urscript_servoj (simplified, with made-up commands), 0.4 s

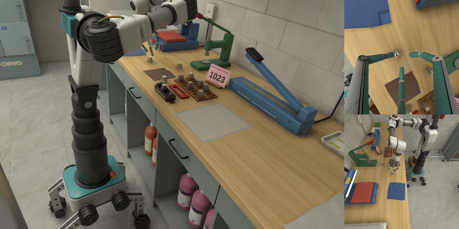R joints 107 -10 -95 81 -98 79 -34, 486 280 939, 35 11 -93, 58 -80 13, 51, tips 0 -32 200, 28 16 199, -28 16 199. Torso joints 291. Base. Camera -201 -948 1424, 49 68 -55, 84 -54 8
servoj([1.8737, -0.1725, -1.6506, 1.4193, -1.7106, 1.3864, -0.5974])
rq_move(180)
set_thumb([0.000, -0.032, 0.200])
set_index([0.028, 0.016, 0.199])
set_middle([-0.028, 0.016, 0.199])
set_torso([0.291])
set_base([0.000, 0.000, 0.0000])

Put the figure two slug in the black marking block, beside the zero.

servoj([1.8546, -0.2303, -1.6826, 1.3501, -1.7300, 1.3698, -0.7281])
set_middle([-0.027, 0.016, 0.199])
